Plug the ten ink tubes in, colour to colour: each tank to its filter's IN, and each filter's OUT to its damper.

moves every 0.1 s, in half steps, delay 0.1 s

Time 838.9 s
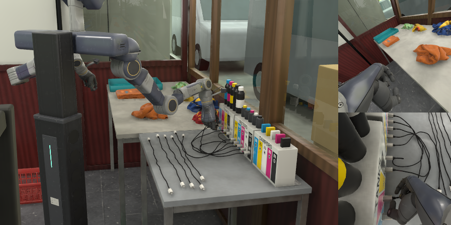C516 R566663748541580543480554418010t519529606i518564607m506544574r490540565l479539559e498620695 L397626798526597498493500400007t518469606i518437608m507456574r490460566l479460559e307595751

R497496496i500499500
R487488490t499501500
R476478483500498500500
R463472475497486496500
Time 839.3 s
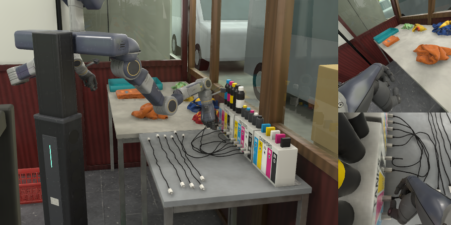C516 R566663748541580543481554418007t518531606i518563608m506543574r490540566l479539559e497621694 L397626798526597498493500400007t518469606i518437608m507456574r490460566l479460559e307595751

R455472472493472493500
R448476469487456488500e474542452
R442480468484446484500
R438486468484444484500
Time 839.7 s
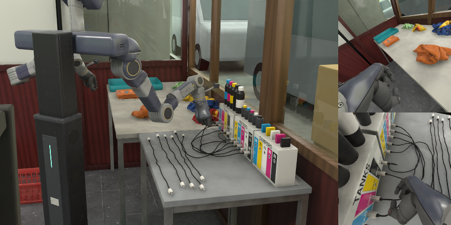C516 R556656743536580547501550414007t518531606i518563608m506543574r490540566l479539559e491629686 L397626798526597498493500400007t518469606i518437608m507456574r490460566l479460559e307595751

R435490469484444486500
R435498471482442484500
R437502472482442484500
R441508474484442486500
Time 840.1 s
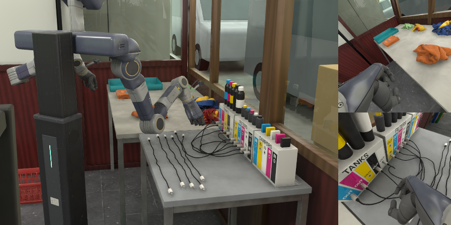C516 R541655736525583550544536418007t517531606i518563608m506543574r490540566l479539559e481638673 L397626798526597498493500400007t518469606i518437608m507456574r490460566l479460559e307595751

R445512477484442486500
R449518477484442484500
R452522480484442484500
R462524485484444484500
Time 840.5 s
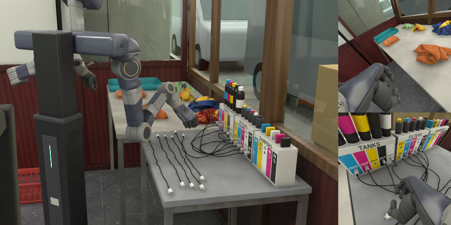C516 R528657731513587548579520442007t517531606i518563608m506543574r490540566l479539559e465643661 L397626798526597498493500400007t518469606i518437608m507456574r490460566l479460559e307595751

R469526488484444484500
R481526491486450486500
R489524494489460489500
R497520496493472491500
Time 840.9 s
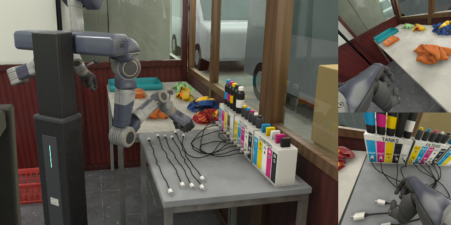C516 R521663728506591541596506473007t517531606i518563608m506543574r490540566l479539559e449643653 L397626798526597498493500400007t518469606i518437608m507456574r490460566l479460559e307595751

R501514496495484495500
R500510498498492498500
R500506498
R500504498500500500500
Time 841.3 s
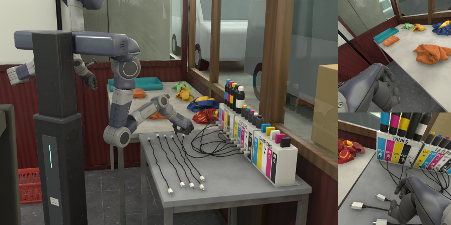C516 R520666728503593537600500491007t517531606i518563608m506543574r490540566l479539559e445642651 L397626798526597498493500400007t518469606i518437608m507456574r490460566l479460559e307595751

hold
hold
R500498498
R500500500
R500514516
